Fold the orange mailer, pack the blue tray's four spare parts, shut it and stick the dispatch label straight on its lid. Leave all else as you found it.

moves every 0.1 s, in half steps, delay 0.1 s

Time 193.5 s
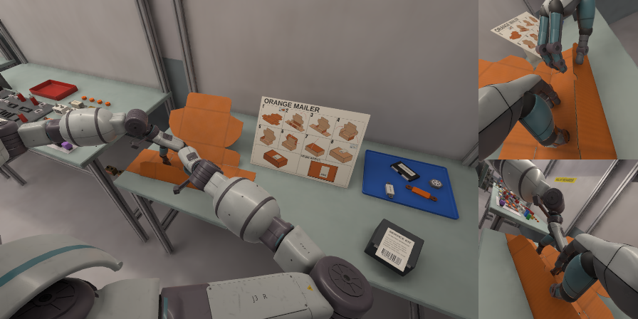C545 R442665411480589541459455579041t520527653i530589654m506588654e542628284 L423682436500600500400500493066t522485653i530400655m506399654e288620409

R519464458491466497500
R528476465491466495500t501501500 Li501495501
R542492471491468495500e516436477
R551502477493470495500t502500500e507478472
R551506477493472495500t501500500e501508471 Li501494500
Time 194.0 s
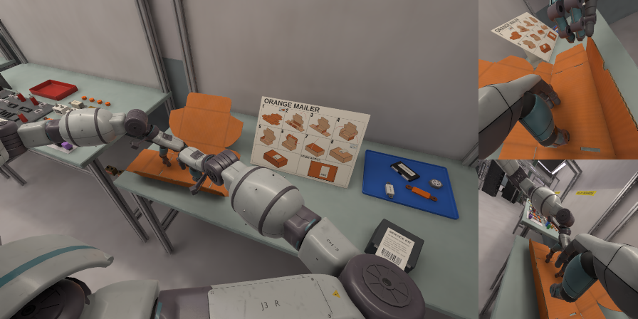C545 R448656398475592530437461567041t520528653i530589654m506588654e549607277 L423682436501600500400501493066t522485653i530400655m506399655e287620409

R551508477493470495500e498522474
R558508474491466493500e496530476
R580510460490452490500e495524485
R595512449488442488500e499508494 Lt497498500
R571506465490458491500
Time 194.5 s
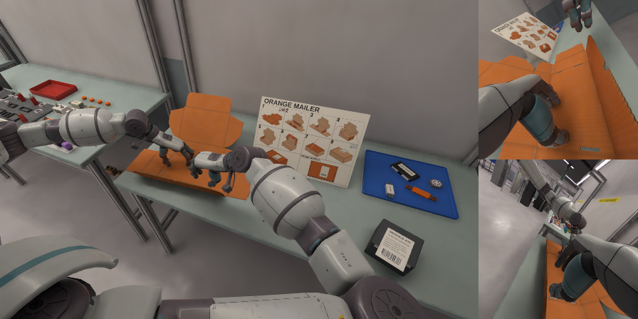C545 R463658388474595517417469547041t521528653i530589654m506588654e549612270 L423682436501600501400501493066t522485653i530399655m506398655e287620409

R531504489493482497500
Lt497498500i500493501
R501504506498498498500
hold
R502504502500500500500t500501500i500499500m500499500
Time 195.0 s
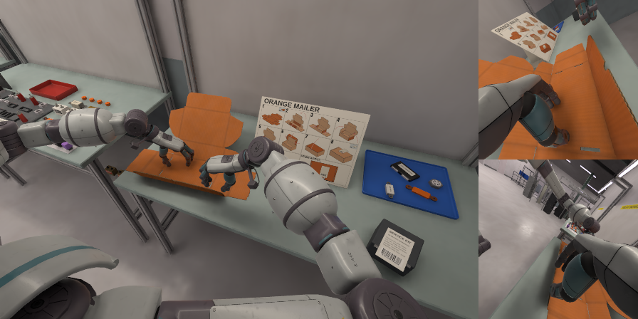C545 R472658383475596509409474531041t521528653i530589654m506588654e549612270 L423682436501600501400501493066t521485653i530399655m506398655e287620409

R505514483517506507500t500505500i500496500m500495500
R508526462535512514500i500495500 Li501493500
R510542454541514515500t500504500i500495500m500495500
R508556464535512512500t500504500i500495500m500495500
R506582489522506508500i500495500m500495500 Lt497499500
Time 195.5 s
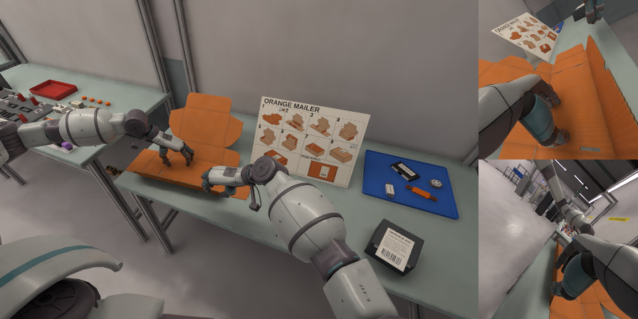C545 R473662377470591529413462530031t521532653i530584655m506583654e549610253 L423682436501600500400501493066t521485653i530399655m506398655e287620409

R505602507t500504500i500495500m500495500e491534497 Li501492500m500501500
R508586525t500504500i500495500m500495500 Lm500501500
R513552538t500504500i500495500m500495500
R518516556t500504500i500495500m500495500
R523492573498500498500t500504500i500495500m500495500
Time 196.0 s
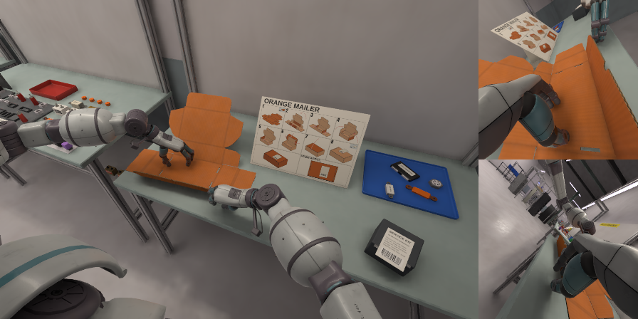C545 R474680379468586539415456528017t521538653i530576655m506575655e547618251 L423682436500600500400500493066t521485653i530399654m506398654e287620409

R513476585493500497500t500504500i500495500m500495500
R491470589487498496500t500504500i500495500m500495500e500504593
R459470582480494489500t500504500i500495500m500495500
R433476572475492482500t500505500i500495500
R413496551475494482500t500505500
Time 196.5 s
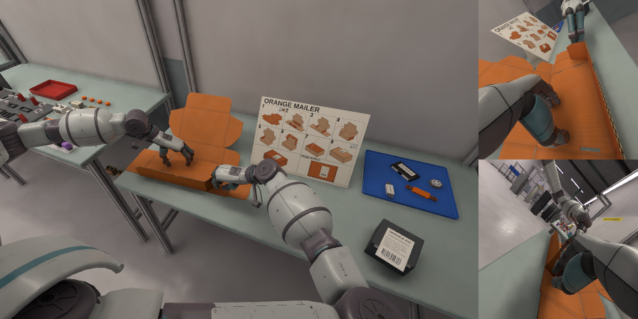C545 R473675397470590531413461529002t522544653i530568655m506566654e546622272 L423682436500600500400500493066t521485653i530399654m506399654e287620409

R406516530481496485500t500505500e483496592
R414528505488498492500i500499500e487502555
R431528488t500507497i500495498m500498499e494506521
R461522484t500503499i500497499m500499500 Li501491501
R490508500t500503499
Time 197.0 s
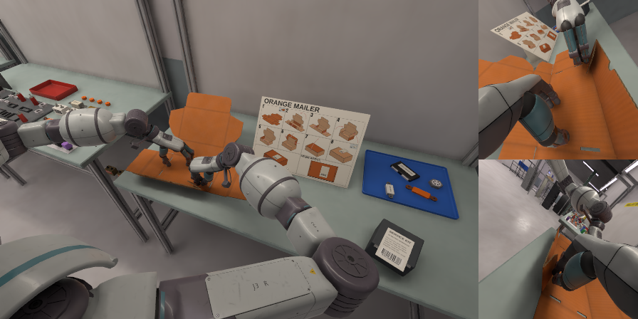C545 R452677402479596516408475531000t521549653i530564655m506564654e543621292 L423682436500600500400500493066t522485653i530399654m506398654e287620409

R524484534 Lm500501501
R555460570500502502500
R580446586501508504500e498482525 Lm500502500
R586448579502518510500e503482508 Li501491500
R593456555503534518500e513488467
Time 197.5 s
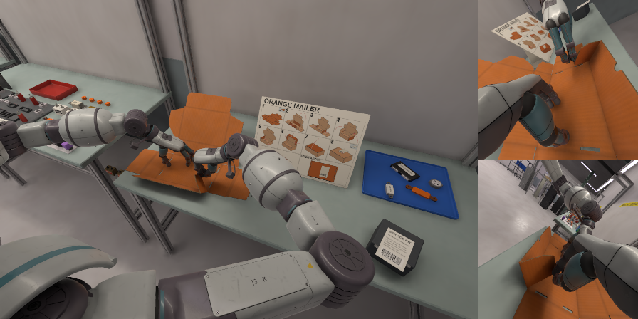C545 R459670412478596517409473533000t521549653i530564655m506564654e542620296 L423682436501600500400501493066t522485653i530399655m506398655e287620409

R597466534506548525500e519496432
R601474533507554527500e518498426
R597480544504554526500e513498445 Li501491500
R587490572501548520500e502500489
R577506592498540513500e495502527 Lt497500501
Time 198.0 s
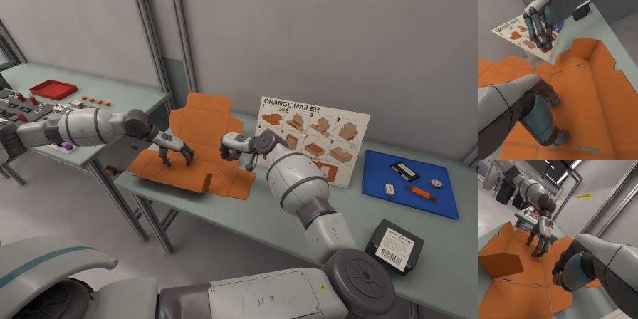C545 R483660423468590531436456562000t521549653i530564655m506563654e545618285 L423682436501600500400501493066t521485653i530399655m506399655e287620409

R555524586499532508500e490510536
R532546559501524506500e490520522
R512574536507518507500t500502499i500498499e483546505
R501596520510510510500e473576497 Lt496500500
R493592493507488515500 Lt496500499
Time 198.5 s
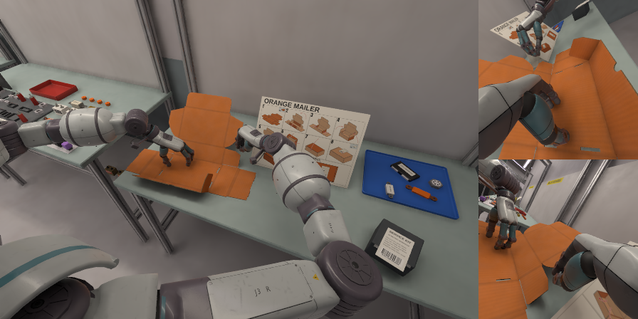C545 R495666440469586540458450576000t521549653i530564655m506563654e543623290 L423682436500600500400500493066t521485654i530398655m506399654e288620409

R490566465503462518500t501503499
R485534448504444511500t501507498i500495498m500498499
R473520438505438503500t502515495i499490496m500494497e482526523
R455504439513444496500t503524491i499483493m501492496e492510512 Lt500496500i499488500m500498500
R438492446523456492500t502519493i499486495m501495498e497510492 Lt502493500i498488500
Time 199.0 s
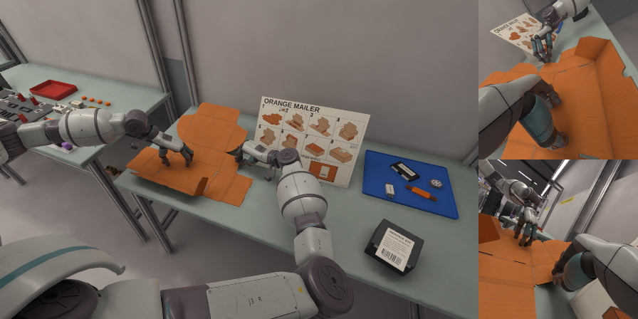C545 R494677431450581532442442557000t521550653i530563654m506562653e535640291 L423682435501600500400501494069t517491653i532402654m506402654e287620409

R417490464516474489500t502516494i498489496m501498500e502504486 Lt504495501i497491501
R401494491503492483500t501512496i498493497m500501502e507490495 Lt505492501i498498501m500499501
R381504527484510480500t505511498i500499500m499503503e507470529 Lt506488501i499500501m500501501
R367516553472520480500t508513498i501504502m499503502e501458567 Lt505484500i500497501m500501500
R384530571478514488500m500502501e483478588 L502538500498500502500t504485500i501493501
